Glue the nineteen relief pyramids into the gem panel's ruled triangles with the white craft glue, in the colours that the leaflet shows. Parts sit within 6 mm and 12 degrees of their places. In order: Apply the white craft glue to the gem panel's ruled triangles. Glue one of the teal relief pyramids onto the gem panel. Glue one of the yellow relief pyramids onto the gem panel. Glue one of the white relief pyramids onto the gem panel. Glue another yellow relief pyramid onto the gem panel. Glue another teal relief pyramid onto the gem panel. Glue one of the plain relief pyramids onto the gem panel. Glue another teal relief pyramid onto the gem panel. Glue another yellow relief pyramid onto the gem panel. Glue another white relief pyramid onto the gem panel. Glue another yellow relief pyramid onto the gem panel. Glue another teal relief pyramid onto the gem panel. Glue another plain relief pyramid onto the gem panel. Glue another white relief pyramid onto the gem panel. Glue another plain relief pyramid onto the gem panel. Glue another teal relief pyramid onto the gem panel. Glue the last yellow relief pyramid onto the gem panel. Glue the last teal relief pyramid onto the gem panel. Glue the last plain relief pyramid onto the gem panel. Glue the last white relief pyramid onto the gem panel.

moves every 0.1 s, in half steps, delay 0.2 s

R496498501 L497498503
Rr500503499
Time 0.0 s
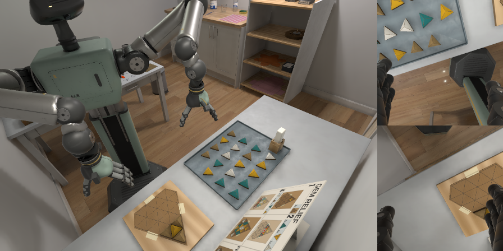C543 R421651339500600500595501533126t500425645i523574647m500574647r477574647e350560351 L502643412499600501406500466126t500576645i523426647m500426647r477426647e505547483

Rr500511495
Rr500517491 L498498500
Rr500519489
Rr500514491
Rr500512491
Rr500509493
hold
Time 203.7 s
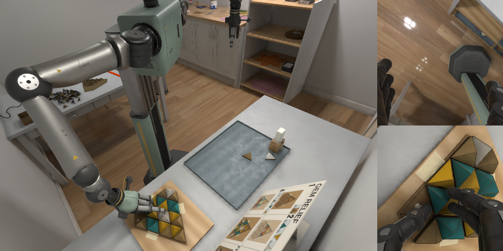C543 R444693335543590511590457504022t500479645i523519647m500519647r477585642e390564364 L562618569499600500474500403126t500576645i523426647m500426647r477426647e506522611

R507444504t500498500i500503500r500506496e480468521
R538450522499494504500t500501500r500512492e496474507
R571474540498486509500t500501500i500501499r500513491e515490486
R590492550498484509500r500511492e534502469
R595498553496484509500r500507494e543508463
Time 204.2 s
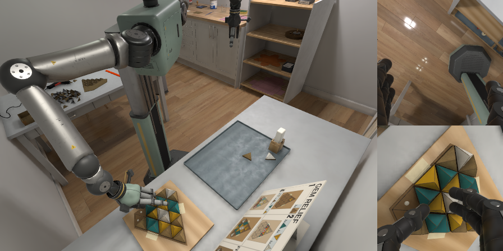C543 R449684338540591511591459507026t500477645i523521647m500521647r477592637e388559367 L562618569499600500474500403126t500576645i523426647m500426647r477426647e506521611

R595502551497484511500r500505496e548520460
R593502554497484511500e559524455
R593500554496484509500e565522454
R596500555496484509500e579528452
R593500554494484510500
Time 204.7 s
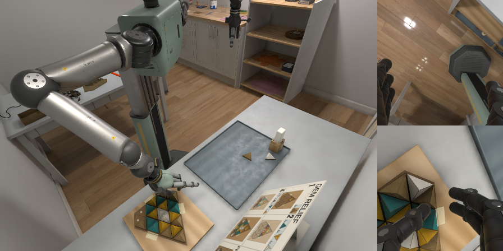C543 R475684352529595514592468522026t500477645i523521646m500521647r477602629e400563357 L563618568499600500474500403126t500576645i523426647m500426647r477426647e506522611

R591500552494484510500
R593500554494484510500
R593502552494484510500
R596500555494482508500
R594500556494484508500
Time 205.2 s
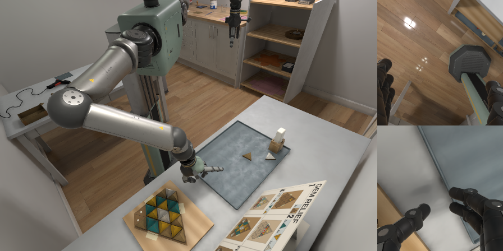C543 R501685366519597512590478537026t500477645i523521646m500521647r477602629e424571345 L563618569499600500474500403126t500576645i523426647m500426647r477426647e506521611

R591500554494484508500
R591502552492484508500e636520510
R593500554492484508500e641512522
R594500556492484508500e640512534
R589502553492484508500
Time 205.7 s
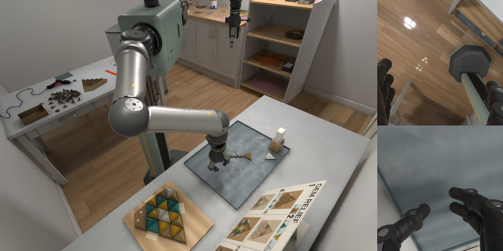C543 R527686380509599508584488552026t500477645i523521646m500521647r477602629e459578343 L562618569499600500474500403126t500576645i523426647m500426647r477426647e506522611

R593502554494484508500
R591504552493486506500
R591506552493488504500
R577508545495492503500
R560506537496494501500
